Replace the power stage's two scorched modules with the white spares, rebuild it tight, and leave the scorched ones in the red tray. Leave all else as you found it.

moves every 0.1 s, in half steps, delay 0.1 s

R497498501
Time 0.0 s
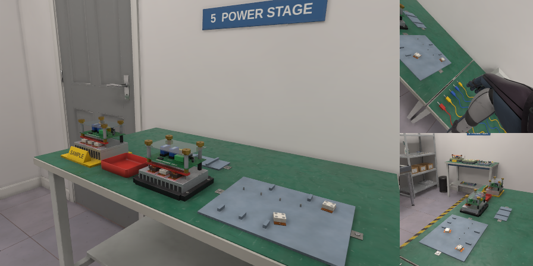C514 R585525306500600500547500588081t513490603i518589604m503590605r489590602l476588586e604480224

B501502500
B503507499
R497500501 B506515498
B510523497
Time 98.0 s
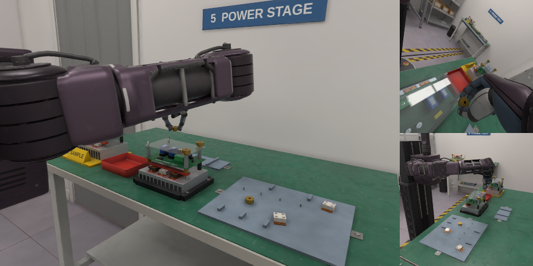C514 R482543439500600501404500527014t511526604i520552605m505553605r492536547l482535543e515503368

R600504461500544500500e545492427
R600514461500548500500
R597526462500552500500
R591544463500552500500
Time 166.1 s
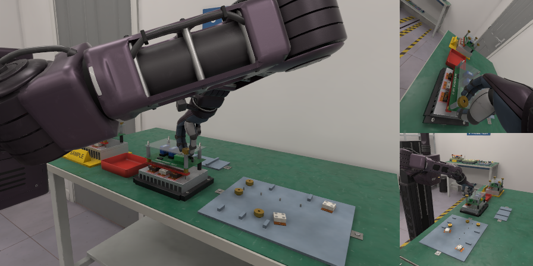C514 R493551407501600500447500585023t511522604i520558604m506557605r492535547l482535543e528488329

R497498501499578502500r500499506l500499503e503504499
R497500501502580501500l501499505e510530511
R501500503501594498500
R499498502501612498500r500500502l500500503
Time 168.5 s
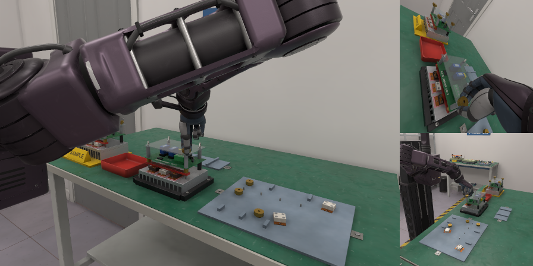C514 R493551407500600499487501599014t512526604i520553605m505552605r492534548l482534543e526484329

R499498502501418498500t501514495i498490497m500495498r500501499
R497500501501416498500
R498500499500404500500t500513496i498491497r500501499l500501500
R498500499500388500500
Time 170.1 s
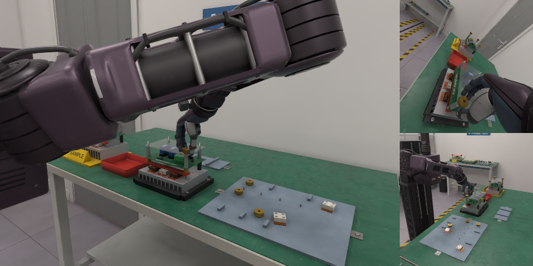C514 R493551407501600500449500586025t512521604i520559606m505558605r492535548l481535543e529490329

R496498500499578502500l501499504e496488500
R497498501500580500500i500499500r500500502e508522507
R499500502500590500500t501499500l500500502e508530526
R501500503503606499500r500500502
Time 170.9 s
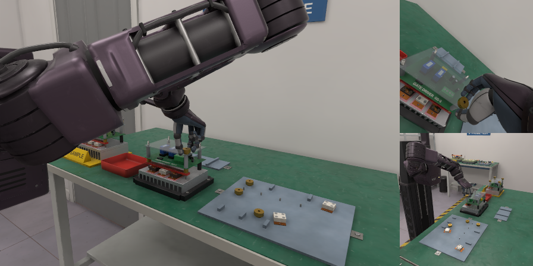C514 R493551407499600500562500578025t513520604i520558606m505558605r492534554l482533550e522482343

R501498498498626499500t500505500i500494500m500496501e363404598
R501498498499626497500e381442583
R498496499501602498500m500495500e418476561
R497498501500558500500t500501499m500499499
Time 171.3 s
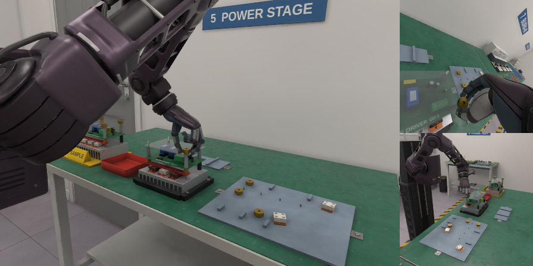C514 R493551407500600500600500497018t512523605i520553606m505555606r492534555l482533550e499465362

R500498500500498500500t501509497i499495498m500497498r500500499l500500499
R500500500500436500500t502516495i498492497m500494497r500500497l501500498
R500498500500396500500t503520494i498491497m500492497e536484442
R498498499499378502500r500500498l501500498e572506422
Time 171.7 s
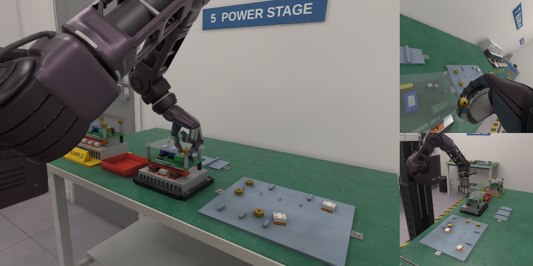C514 R493551407500600500600500508015t512524604i520552605m505552604r492534553l482533549e496464363

R498498499498374499500t502520493i499490497r500500498l500500498e612550406
R497500501500376500500r500500498l500500498e634594391
R497500501502378501500r500500498l500500498e620614383
R500500500500376500500i498489496m499493497r500500498l500500498
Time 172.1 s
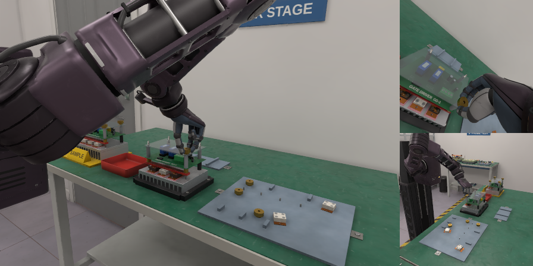C514 R493551407500600499561501579014t513526604i520552605m505551604r492534551l482533546e515471346

R500500500500384500500
R498500499500398500500t500517494r500500498l500501498
R498500499500412500500e512518468
R500500500500418500500
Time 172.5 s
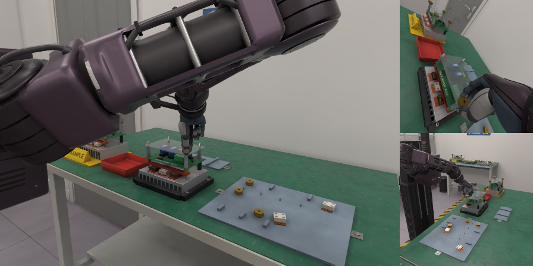C514 R493551407500600499499501600013t513526604i520553606m504551604r492534549l482533544e526483330

R500500500500420500500i498488496r499501499l500501499
R499500502500418500500
R498500499500408500500
R498500499499394502500
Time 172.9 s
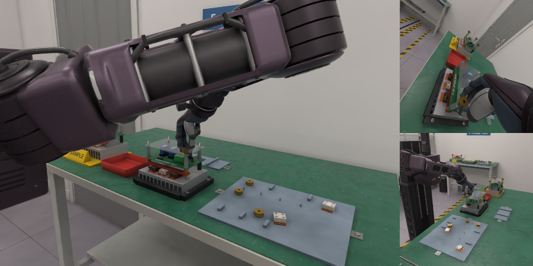C514 R493550407501600500440500580013t513526604i520553606m504551604r491535548l482535543e529490328

R498500499497382501500t499517494r500501499e498546571
R497500501497376501500
R497498501499398502500
R497498501499444502500
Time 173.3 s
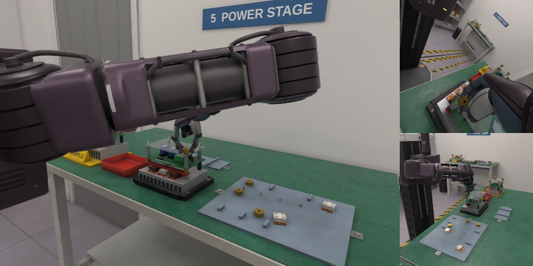C514 R493550407501600501403501525013t512527604i520554606m504552604r491536547l482535543e529500340

hold
hold
hold
R497500501500500500500
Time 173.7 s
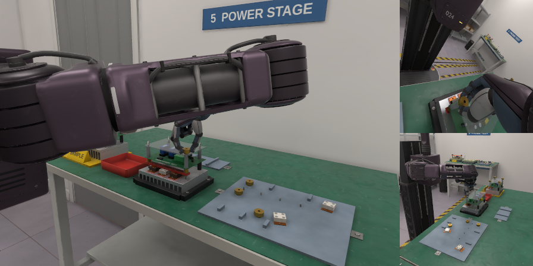C514 R493550407500600501400499501013t511527604i520553606m504553604r491536547l482535543e528502345

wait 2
Rt501515495i498487495m500491496
Rt500509498i499492498m500494498
R497498501497496498500t500502500i500499500m500499500
R497500501497512498500t500499500i500502500m500502500
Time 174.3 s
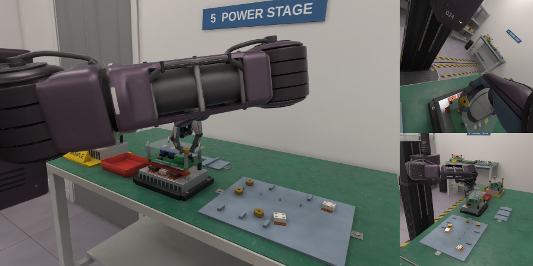C514 R493550407499600502400499501014t511526604i520553606m504552604r491536547l482535543e528502345

R497500501497556498500t500497500i500504500m500504500
R497500498498600499500t500496500i500504500m500504500e516478426
R497498498500620500500
R494496499500618500500m500501500e503452428
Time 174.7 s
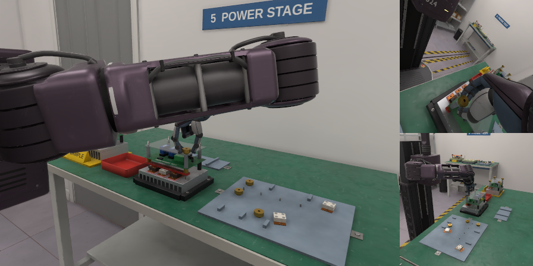C514 R494551407501600500405501533021t511524604i520558606m504556605r491536547l482535543e529500338

R495498501502604501500m500499500e492436451
R495498501502590501500m501500500r500500503l500500502
R496498500499584502500t501499500r500499503l500499503e487452487
R496498500499582502500i500500499m501501500r500498506l501498505e498492496
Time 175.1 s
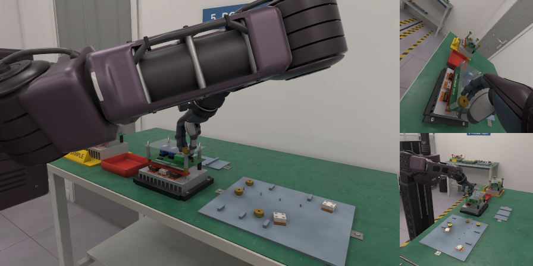C514 R493551407501600500451500587023t511522604i520559606m504557605r491536547l482535543e528489328

R497500501500584500500t501499500r500500503l500499503e509524505
R501500503503594499500r500500503l500500502
R501498503503608499500t500499500l500500501
R498498503502618501500r500500502l500500501e471468580
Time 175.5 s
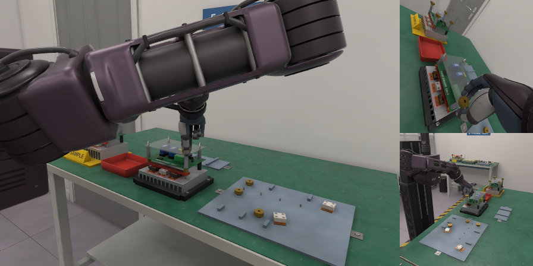C514 R493551407500600499506501600025t512521604i520559605m505558605r492535553l482533548e528490329

R495498504500624500500l500500501e443428604
R496498502500624500500e408396613
R497498501499626497500r500500501l501500501e381388611
R501498498499626497500t500504500i500496500m500496500r500499501e365402599
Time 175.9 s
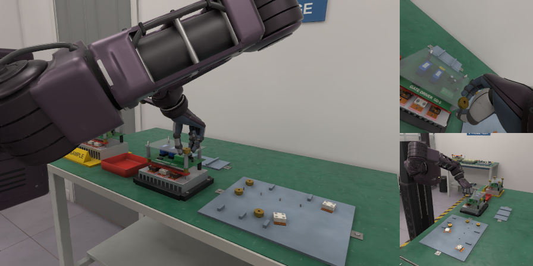C514 R493551407499600500575501566026t512520604i520559605m505558605r492535554l481533549e519478347

R501498498499628497500e375434586
R500496500500606500500t500504500i500496500m500496500e404462564
R497496501500562500500t500499500i500496500m500497500
R499498502500504500500t501503499i500499500m500499500
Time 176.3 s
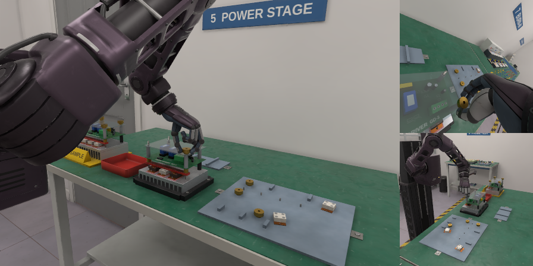C514 R493551407500600500600500491019t512523604i520555605m505554605r492534555l482533550e496464364

R500500500500442500500t502511497i499497499m500497498r500500498l500500499
R500500500500398500500t502512497m500496498l500500498
R498498499500380500500t501512497i499497499r500500497e571506423
R498500499500374500500t500513497i500496499m500496499l501500498e606544407
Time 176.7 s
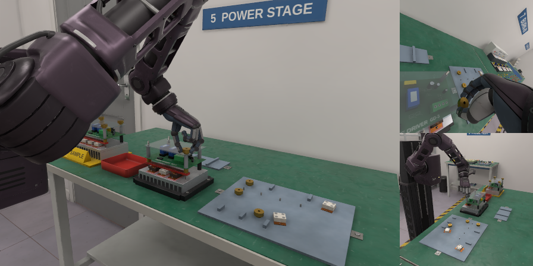C514 R493551407500600500600500506016t513524604i520553605m505552604r492534554l482533549e498463360

R497500501500374500500t500514496i499494498m499495498r500500498l501500498e630586391
R500500500500376500500t500515495i499493498m499494497r500500498e625614383
R500500500500376500500t500517494i499492497m500492497r500500498l500500498e594608388
R500500500500384500500m500493497r500500498
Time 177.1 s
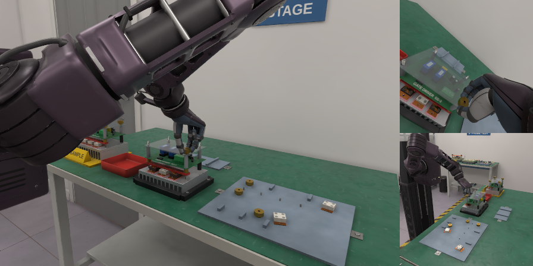C514 R493551407500600499554501584014t514526604i519553605m505552604r492533551l483533546e520476341

R500500500500396500500t499518494i499490497m500492497r500500498l500500498
R500498500502408501500r500501498
R499498502502414501500
R499500502502416501500
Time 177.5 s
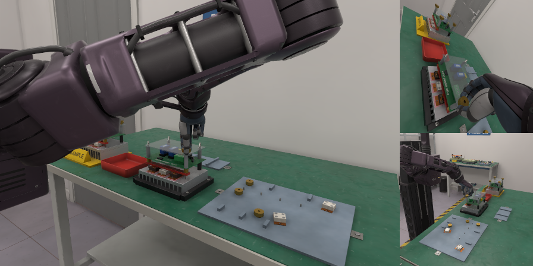C514 R493551407501600499485501599014t514527604i520554605m505552604r492534549l482533544e527485328

R499500502500414500500
R499500502499406502500t499517494r500501499l500501499
R499500502499390502500
R499500502499380502500
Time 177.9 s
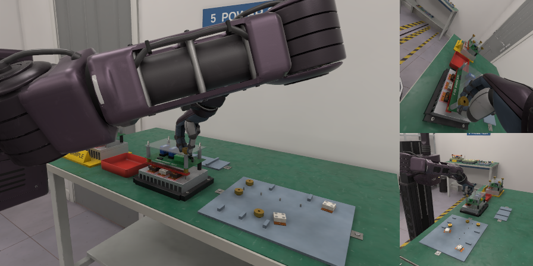C514 R493550407501600500433501574013t514527604i520554605m505552604r492534548l482534544e530494330

R497500501499376502500e485530589
R497498501499406502500t498516494r499501499l500501500
R497498501499450502500
hold
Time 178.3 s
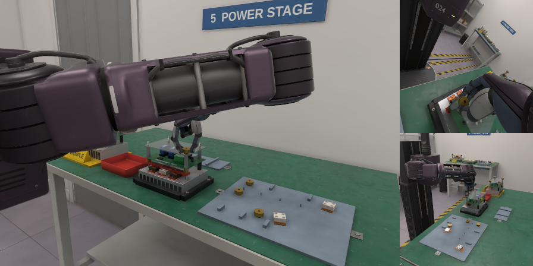C514 R493550407500600500400500507013t513527604i520554605m505552605r492535547l482535543e528501344

R496498500500498500500
hold
R497500501t499512496i499493498m500493498
R497500501500498500500t500504499i500498499m500498499
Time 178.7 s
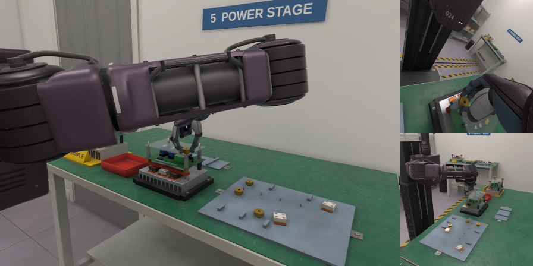C514 R493550407500600500400500501014t512527604i520553605m505553605r491536547l482535543e527501345

R497500501500506500500t500499500i500502500m500501500
R498500499500548500500t500497500i500504500m500504500
R498500499500592500500t500497500i500504500m500504500e518482427
R499498497500618500500
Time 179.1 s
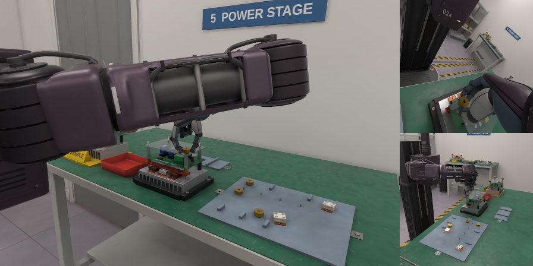C514 R493551407500600500401500511018t512524604i521555605m505554605r491536547l482535543e528501343

R497496498500620500500t500498500r500499502l500499502e504452426
R496498500500606500500t500498500i499500500m500501500r500499503e493438449
R495498501502590501500r501497504l501498505
R497498501502582501500r500499505l500500503
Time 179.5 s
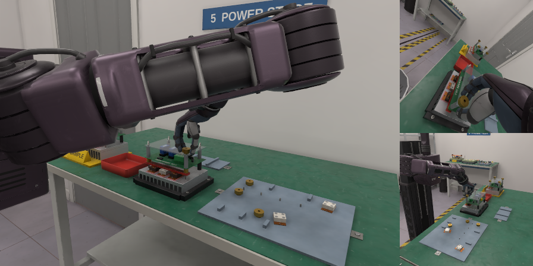C514 R494551407501600500436501577023t512522604i520558605m505557605r491535549l481534544e529493330

R496498500500580500500m500501500l500500503e490472494
R496498500500582500500i500501500r500501503e502506501
R499500502500586500500r500500502e510532515
R501498503502600501500r500500502l500500501
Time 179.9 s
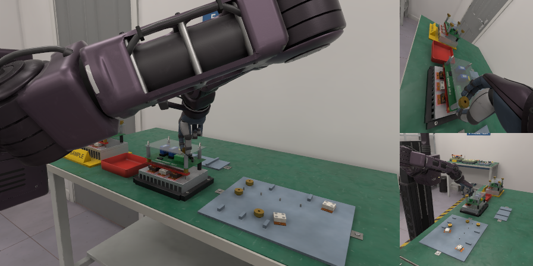C514 R493551407501600499485501599025t512521604i520558605m505558605r491534554l481534548e527486328

R498498503502614501500e482484570
R495498504503622499500e452440597
R495498504501624498500l501499501e418404612
R499498502498626499500e387388612
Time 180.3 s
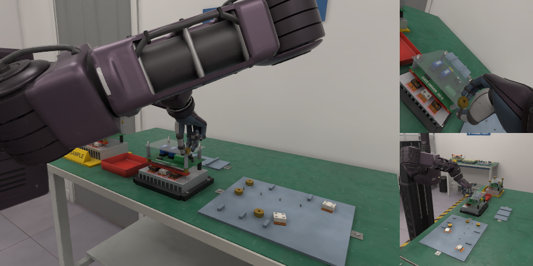C514 R493551407499600500554501584025t512521604i520559605m505559605r492534555l481534549e524484340

R500498500498624499500t501504500i500496500m500496500e367396603
R501498498499624497500e371426589
R500498500501618498500m500496500e403466573
R497496501500582500500t500498500i500496500m500496500
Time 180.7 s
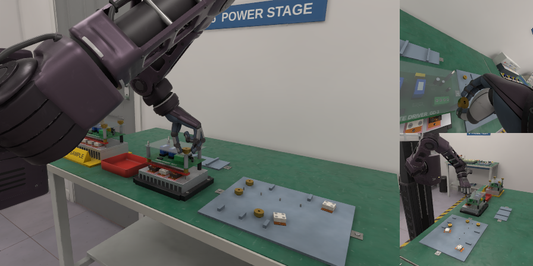C514 R493551407499600500596501527021t512523604i520557605m505557605r492534556l482533550e501466360

R500498500500532500500t500501500i500501500m501500500e475494518
R501500498498464499500t501508498i500498499m500498499r500500499l500500499
R498500499500412500500t502515496i499496499m500495498r500500497l500500498
R498500499499382502500t502517495i499494499m499494498l501500498
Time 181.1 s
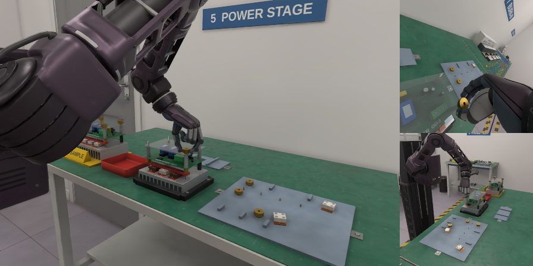C514 R493550407500600501599500484019t512522604i520554605m506554605r492534556l482533550e495463364

R498500499499374502500t501517494i499494498m500494497l501500498e594528412
R498500499500374500500t500518494i499492498m500493497r500500498l501500498e624570397
R500500500500374500500t499517494i499492497r500500498e634608384
R500498500502376501500r500500498l500500498e606608384
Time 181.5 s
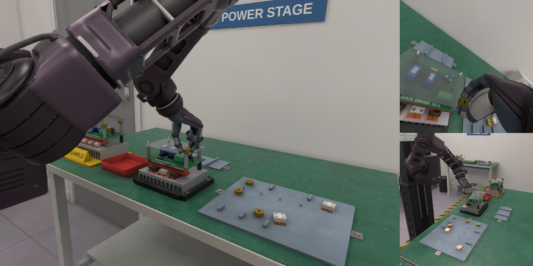C514 R493551407500600499583501556014t515526604i520553605m505552604r492534553l483533547e511468349

R500500500501380498500r500500498l500500498
R500500500501390498500t498516494r500500498
R500500500502402501500
R499498502501412503500r500501498l500501499e519538472
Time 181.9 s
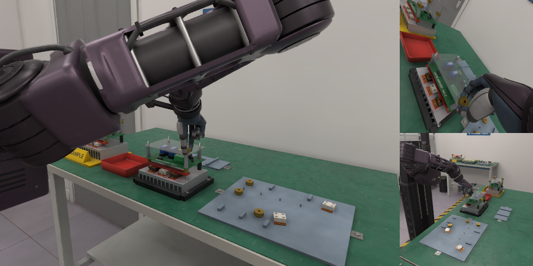C514 R493551407501600499507501600014t515527604i520553604m505552604r492533550l482533545e526483331

R501498503502414501500e526566483
R501500503500414500500
R499500502500406500500
R499498502500394500500t498515495r500501499l500501499
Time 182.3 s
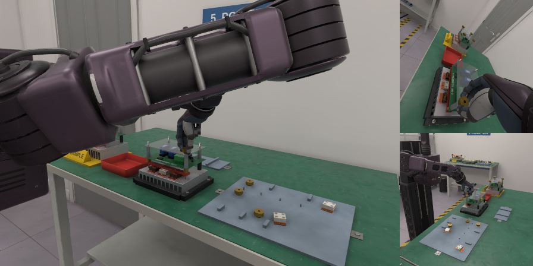C514 R493550407501600500450501586014t514527603i520554604m505553604r492534548l482534544e529493328

R499498502501382503500
R497500501499378502500
R497498501499392502500e480510581
R497494501499434502500
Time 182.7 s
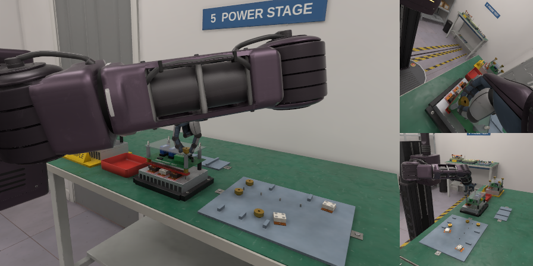C514 R493550407501600500404501529014t513527604i520553604m505553605r492535547l482535543e530502339

Re491482520
hold
R497498501t500512496i499494498m500493497r499501499
hold
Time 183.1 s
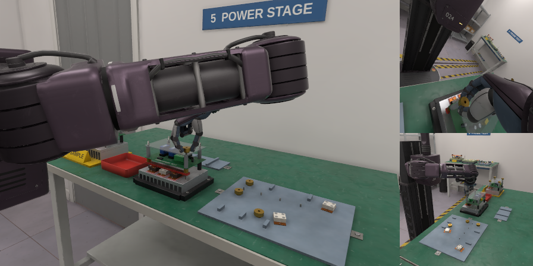C514 R493550407500600500400500500014t512527604i520553604m505553605r492535547l482535543e527500345

hold
hold
R497482501
R497468501t501510497i499495499
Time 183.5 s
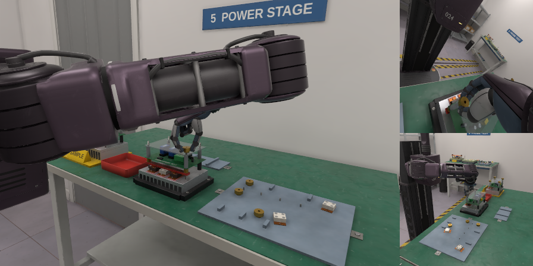C514 R493550407500600500400500501014t512526604i520553604m506553605r491536547l482535543e527500346

R497464501m499494497
R499474497500502500500t501510497
R512486491500512500500
R530498485500524500500
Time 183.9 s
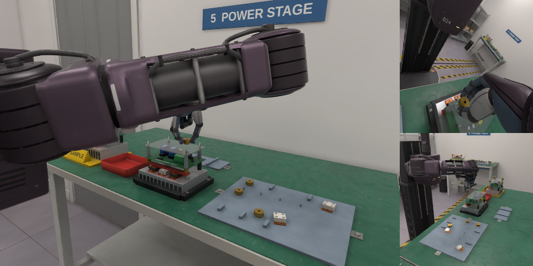C514 R494544407500600500400500502014t512526604i520553605m505553604r491536547l482535543e527498345

R548514477500542500500
R558530472500558500500e520510419
R562546469500572500500e518512411
R558558472501580498500
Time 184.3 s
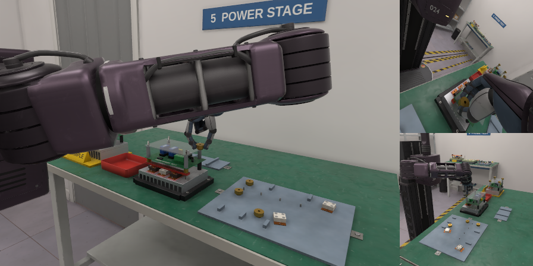C514 R504548403500600500405499532014t512526604i520553605m504553604r491536547l482535543e530499335

R555568474501586498500
R552572475500586500500
R546570476500578500500m501495498
R542566481500570500500
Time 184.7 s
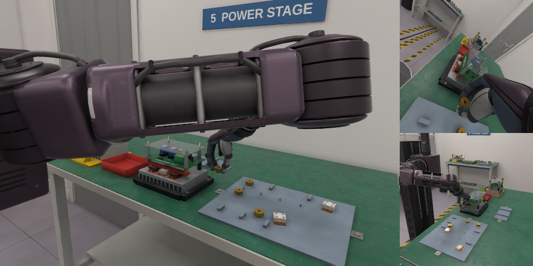C514 R515561398500600500438500578014t512526604i520553605m505553604r491536547l482535543e532504318

R530560485500558500500
R521554489500544500500
R510544494500524500500
R503534499t501508498i499496499m500496499
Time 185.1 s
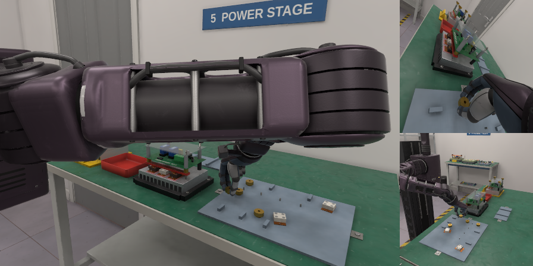C514 R521573395500600500470500595015t512526604i520553605m506553604r491536547l482535543e532507311

R500520500t500503500i500499500m500499500
R497508501t500499500i500501500m500501500
Rt500497500i500503500m500503500
Rt500496500i500505500m500504500
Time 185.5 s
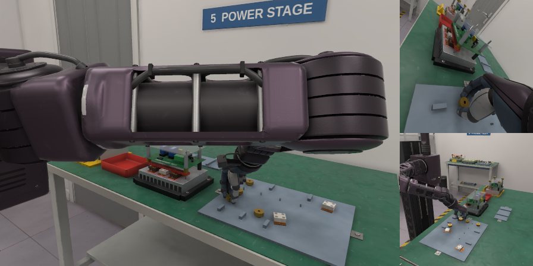C514 R521577395499600500471500596018t512524604i520554605m506555605r491536547l482535543e532509311

hold
Rt500497500m500502500r500499503l500499502
R498500499i500502500m500502500l501498503
Rt501498500r500499506l500499503
